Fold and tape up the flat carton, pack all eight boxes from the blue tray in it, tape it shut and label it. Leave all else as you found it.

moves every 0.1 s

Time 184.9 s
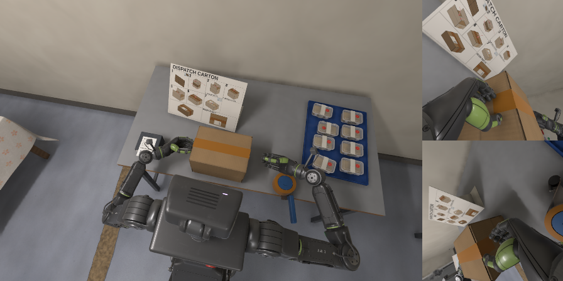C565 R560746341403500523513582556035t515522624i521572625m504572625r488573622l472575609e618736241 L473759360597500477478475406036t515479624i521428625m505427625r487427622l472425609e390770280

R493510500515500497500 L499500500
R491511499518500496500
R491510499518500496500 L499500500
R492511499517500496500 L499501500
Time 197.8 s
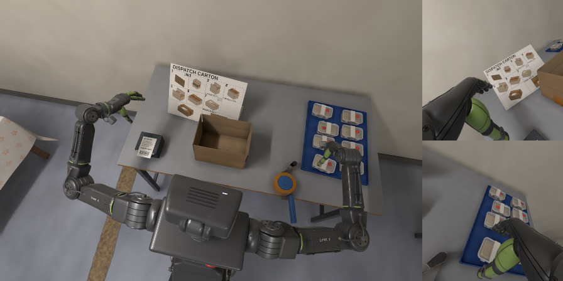C565 R636764351486599496545510589090t515494624i521599626m504599625r488600621l472598606e623723255 L410720390533592522455536418096t515513623i521395624m504394625r487393622l472396602e366728301

R528507492504497485500 L475482498517505512500
R509502497 L491494499
R501500500500500499500
hold
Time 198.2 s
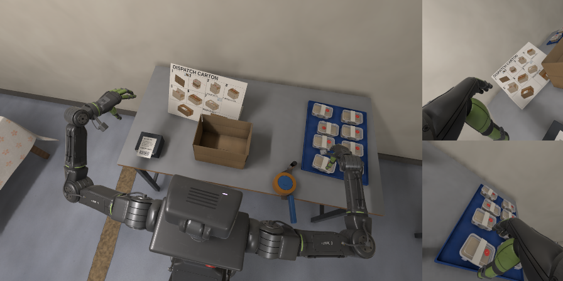C565 R644767349500600499543500590090t515494624i521599626m504599625r488600621l472598606e623720251 L403716390525591534447542426096t515513623i521395624m504394625r487393622l472396602e366729300

hold
hold
hold
hold
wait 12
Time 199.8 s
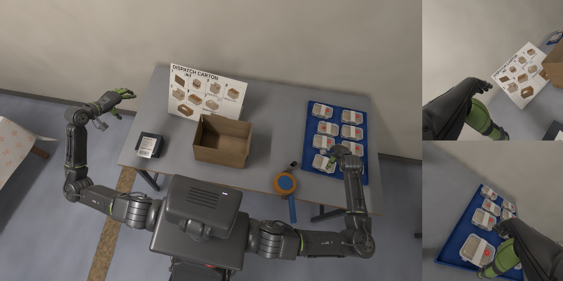C565 R644767349500600499543500590090t515494624i521599626m504599625r488600621l472598606e623720251 L403716390525591534447542426096t515513623i521395624m504394625r487393622l472396602e366729300

R499517500
R498534501
R499536500
R500528500
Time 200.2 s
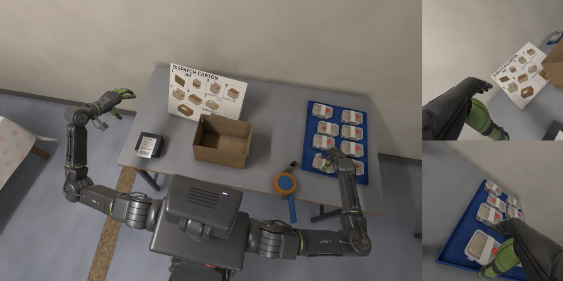C565 R644779349500600499543501590090t515494624i521599626m504599625r488600621l472598606e623723252 L403716390525591534447542426096t515513623i521395624m504394625r487393622l472396602e366729300

R499522500
R499517499t500507500i500495499m500493500r500494500l500494503
R499509499t500513500i500489499m500487500r500488500l500488503
Rt500512500i500489500m500488500r500488500l500488503
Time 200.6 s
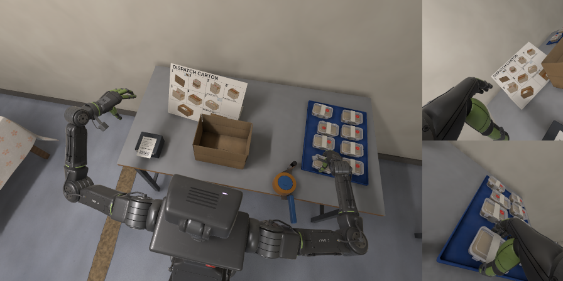C565 R643785349500600499544500590073t515503624i521591625m504591625r488591621l473587610e622727253 L403716390525591534447542426096t515513623i521395624m504394625r487393622l472396602e366729300

Rt500511500i500489500m500489500r500489500l500496500
Rt500507501i500498501m501500500r500499500l499504499
Rt500517501i500496501m501500500r500499500
Rt500525499i500493500m500498499r500498500
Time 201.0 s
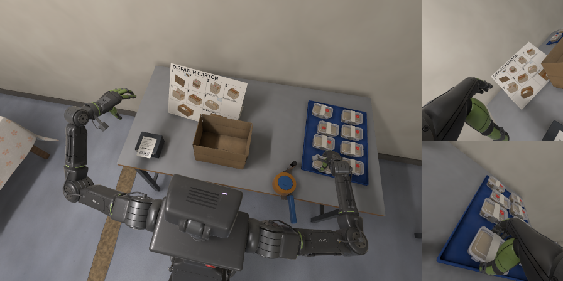C565 R643785349500600499544500590071t516504625i521590626m504590625r487590621l473587610e622727252 L403716390525591534447542426096t515513623i521395624m504394625r487393622l472396602e366729300

Rt500522499i500490500m500495500r500497500
Ri500488500m500493500l500500499
hold
hold
hold
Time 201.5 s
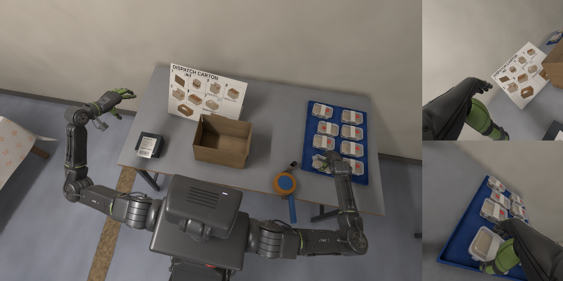C565 R643785349500600499544501590070t516505625i521590626m504590625r487590621l473584611e622727252 L403716390525591534447542426096t515513623i521395624m504394625r487393622l472396602e366729300

hold
R500480499
R499461500
R492453501 L499499499
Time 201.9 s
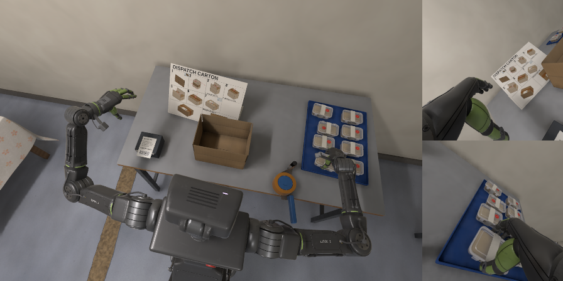C565 R643775350500600500544500590070t516505625i521590626m504590625r487590621l473584611e623724252 L403716390525591534447542426096t515513623i521395624m504394625r487393622l472396602e366729300

R482458503t498521498
R468463506500499500500
R456468509500498501500
R448471511499497501500
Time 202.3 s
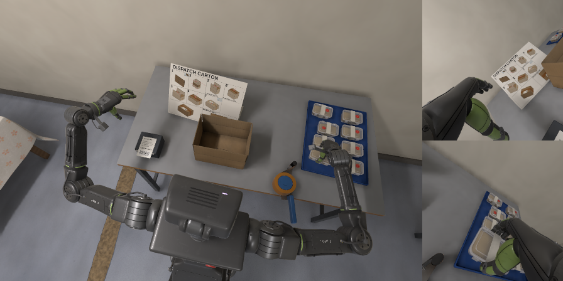C565 R628760353500600500542501591070t515505625i521590626m504590625r487590621l473584611e623722254 L403716390525591534447542426096t515513623i521395624m504394625r487393622l472396602e366729300

R445472512499497501500
R444472512499497500500
R445472511499497500500
R445472511499497501500e489507543
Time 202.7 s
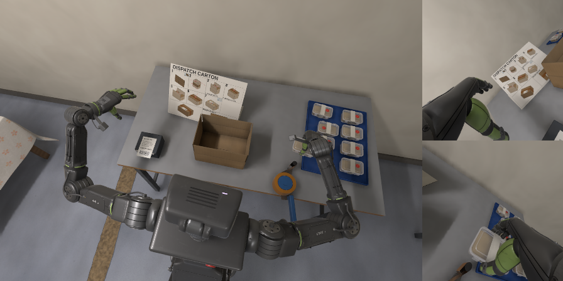C565 R603748358500600498538502593070t515505625i521589626m504590625r487590621l473584611e620728268 L403716390525591534447542426096t515513623i521395624m504394625r487393622l472396602e366729300

R444472511499498501500t501521499r501496500e486503547
R444472511499498501500
R443474511499497501500
R443477512499497501500e481484545
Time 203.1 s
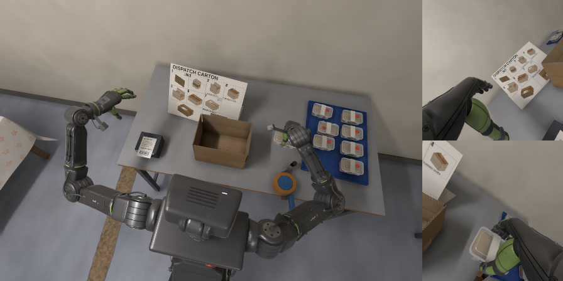C565 R578737364499600497534504594070t515505625i521590626m504590625r488590621l473584611e613729289 L403716390525591534447542426096t515513623i521395624m504394625r487393622l472396602e366729300

R442480512499497501500e485467539
R442484511499497501500e483463536
R442489511499497501500e478466535
R441492512499497501500e473468534
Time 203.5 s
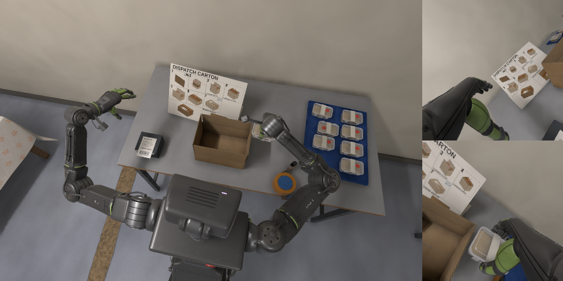C565 R553731369499600495530506595070t515505625i521590626m504590625r488590621l473584611e605714305 L403716390525591534447542426096t515513623i521395624m504394625r487393622l472396602e366729300

R440495513499497501500e468476534
R439497513499496501500e463478533 Le499500500
R444499510e462483529 L501500499500501500500
R465495506501498501500e474489517
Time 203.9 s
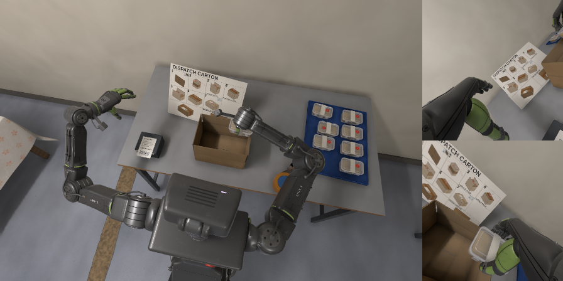C565 R528729375499600493526507596070t515505625i521590626m504590625r488590621l473584611e589704320 L402715390525591534447542426096t515513623i521395624m504394625r487393622l472396602e366728300

hold
L503500497
hold
hold
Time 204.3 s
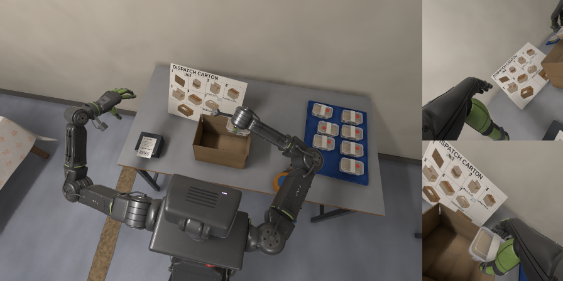C565 R527730375498600494525507596070t515505625i521590626m504590625r488590621l473584611e588704321 L403715390525591534447542427096t515513623i521395624m504394625r487393622l472396602e365729300

R500500499
hold
R501500499
hold
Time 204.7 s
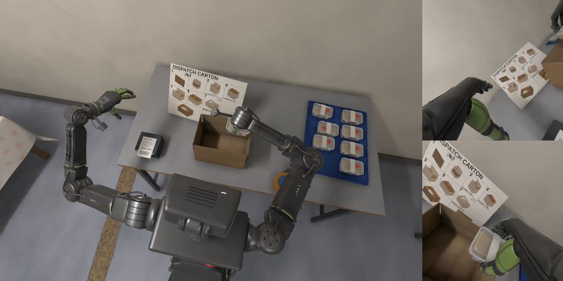C565 R527730375498600493525507596070t515505625i521590626m504590625r488590621l473585610e588704321 L403716390525591534447542426096t515513623i521395624m504394625r487393622l472396602e365729300

hold
hold
hold
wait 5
R500521498
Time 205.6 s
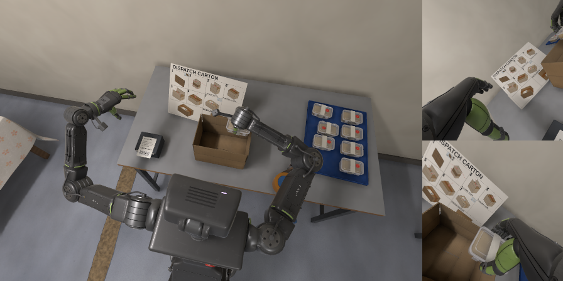C565 R527730375498600493525507596070t515505625i521590626m504590625r488590621l473585610e588704321 L403716390525591534447542426096t515513623i521395624m504394625r487393622l472396602e365729300

R500543498
R500553498
R501552499500501500500
R500551498e502524496
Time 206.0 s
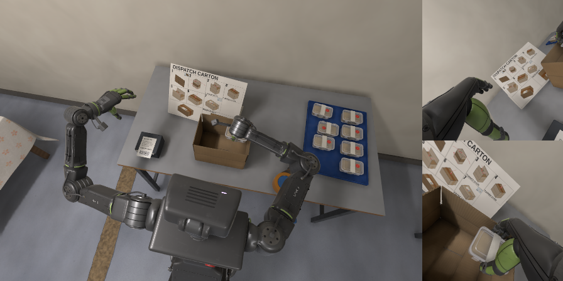C565 R527751375498600493526507596070t515505625i521589626m504590625r488590621l473585610e589716319 L403716390525591534447542426096t515513623i521395624m504394625r487393622l472396602e365729300

R500551498e501523495
R500550498e500526494
R500548498e499524494
R501539498
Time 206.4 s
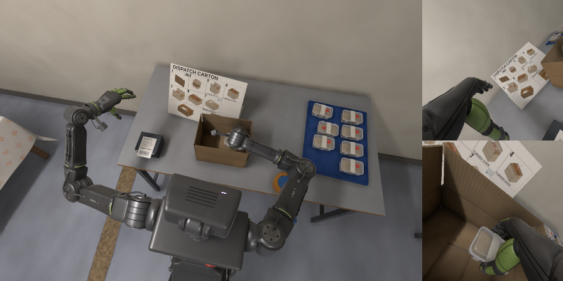C565 R527773375498600493526507596070t515505625i521589626m504590625r488590621l473586610e589726317 L403716390525591534447542426096t515513623i521395624m504394625r487393622l472396602e366729300

R501528498
R500520498
R500516499t501516500i499492500m500495499r500497500l499503499
R500509499t500505500i500497500m500498500r500499500l500501500
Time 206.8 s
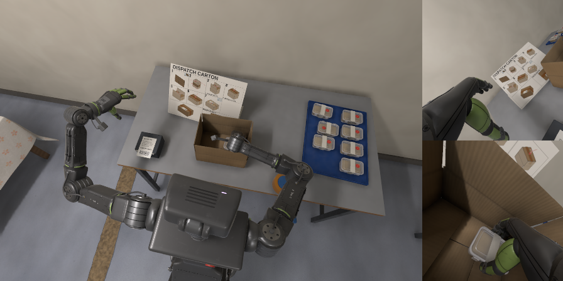C565 R526784375498600493526507596070t515505625i521590626m504590625r488590621l473586610e589731315 L403716390525591534447542426096t515513623i521395624m504394625r487393622l472396602e366729300

Rt500499500i500501500m500501500r500501500
Rt500497500i500504500m500504500r500504500l500503499
Rt500496500i500505500m500506500r500506500l500505499
Rt500494500i500506500m500506500r500506500l500508497
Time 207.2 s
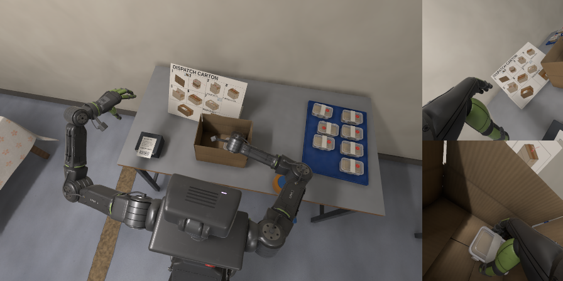C565 R526785375498600493526507596077t515501625i521593626m504593625r488594621l473589609e589732315 L403716390525591534447542426096t515513623i521395624m504394625r487393622l472396602e366729300

Ri500503500l500508497
Rm500501500
Rl499505498
hold
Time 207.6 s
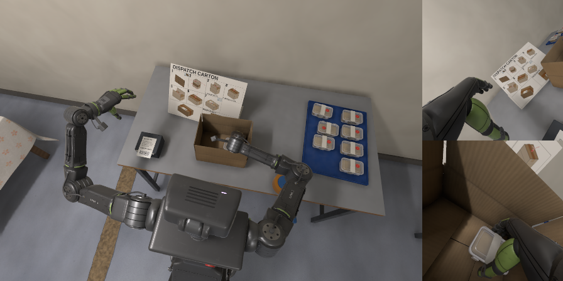C565 R526785375498600493526507596085t515496624i521596626m504597625r488597621l472597606e589732315 L403716390525591534447542426096t515513623i521395624m504394625r487393622l472396602e366729300

hold
hold
hold
R502498499
hold
R501498499
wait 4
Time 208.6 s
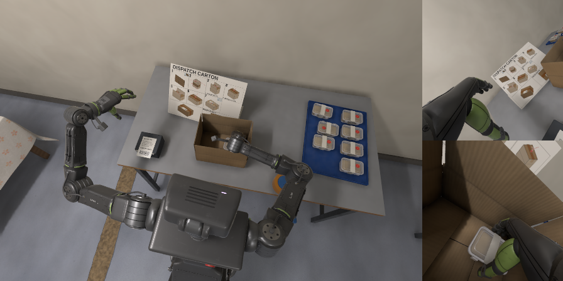C565 R527784375498600493526507596085t515496624i521596626m504597625r488597621l472597606e589732315 L403716390525591534447542426096t515513623i521395624m504394625r487393622l472396602e366729300

R499497494496500501500t500501500
R498495488492500502500
R497494486490500503500
R497495486489500503500t500505500i500496500m500495500r500495500l500496502
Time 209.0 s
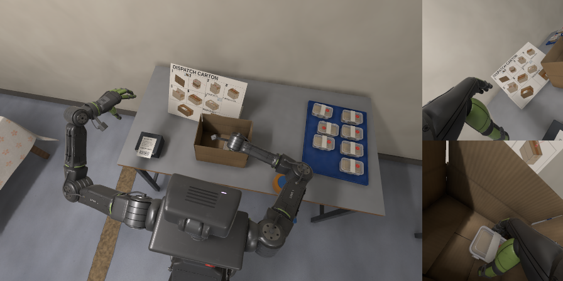C565 R526783371495599484526517595084t515497624i521596626m504597625r488597621l472597606e589731315 L403716390525591534447542426096t515513623i521395624m504394625r487393622l472396602e366729300

R497495486487500503500
R498495487486500504500t499504500i500496500m500495500r500495500l500496502
R498497488486500504500t499504500i500496500m500495500r500495500l500496502e497495504
R498498489485500504500t500504500i500496500m500495500
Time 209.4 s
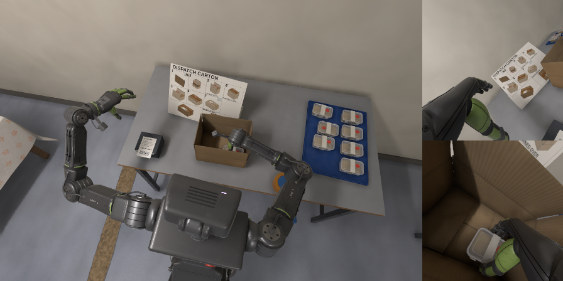C565 R524781364490593464525537590074t515502625i521591626m504591625r488591621l472592608e588730317 L403716390525591534447542426096t515513623i521395624m504394625r487393622l472396602e366729300

R498497489488500503500t500501500i501500500m500499500
R498496490492500503500t500507500i500497500m500498500
R500498493495500501500t500514500i500493500m500496500
R501499497t501522498i499488500m500493499
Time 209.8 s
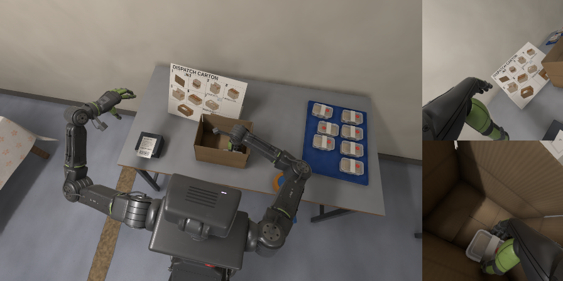C565 R523780360487587452523550584062t515510625i521587626m504588625r488589621l472590609e587730317 L403716390525591534447542426096t515513623i521395624m504394625r487393622l472396602e366729300

Rt500496500i500501500m500499500
Rm500502500
hold
hold
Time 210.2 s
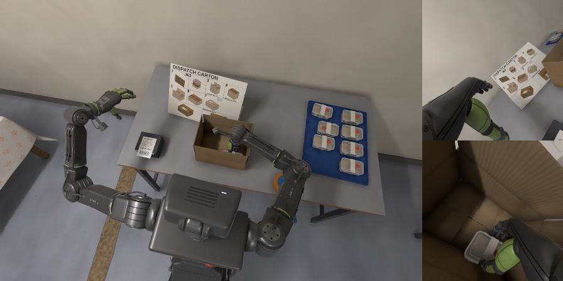C565 R523780360487586451523550583064t515508625i521587626m504587625r488589621l472590609e587729318 L403716390525591534447542426096t515513623i521395624m504394625r487393622l472396602e366729300

hold
hold
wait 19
R502489506502500500500
R505478514505500499500t500498500i500502500m500502500r500501500l500501500
